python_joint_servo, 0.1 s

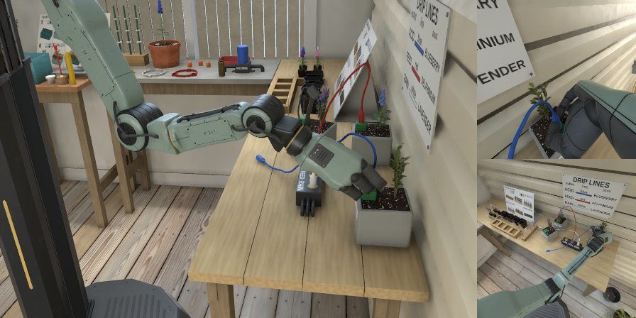R joints 36 23 87 8 -52 53, 717 -371 930, 71 22 -67, 29 -96 -1, 2, tips 25 41 129, 25 70 130, 8 54 76, -14 52 68. Torso joints 640. Base. Camera 383 -1158 1385, 7 90 -43, 99 -10 -5
arm.servo_j([0.626, 0.394, 1.512, 0.142, -0.913, 0.923])
arm.gripper.move(0.002)
arm.move_thumb(0.025, 0.041, 0.129)
arm.move_index(0.025, 0.070, 0.130)
arm.move_middle(0.008, 0.054, 0.076)
arm.move_ring(-0.014, 0.052, 0.068)
torso.move(0.640)
base.move(0.000, 0.000, 0.000)

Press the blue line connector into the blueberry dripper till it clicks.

arm.servo_j([0.626, 0.393, 1.516, 0.142, -0.920, 0.923])
arm.gripper.move(0.000)
arm.move_thumb(0.026, 0.041, 0.129)
arm.move_index(0.026, 0.070, 0.130)
arm.move_middle(0.008, 0.054, 0.075)
base.move(0.000, 0.000, -0.001)
